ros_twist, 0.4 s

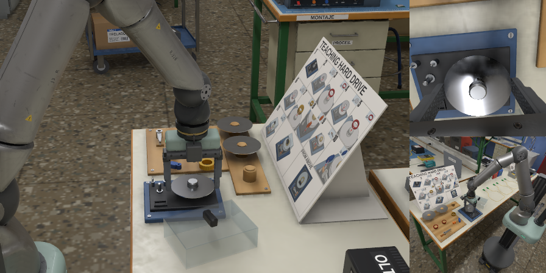R 293 -361 39, 0 0 -100, 0 -100 0, 94. Camera -778 -271 712, 88 -10 -46, -11 -99 0

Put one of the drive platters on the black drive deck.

twist: {linear: {x: -0.001, y: 0.000, z: -0.021}, angular: {x: 0.00, y: 0.00, z: 0.00}}
gripper: {position: 0.088}
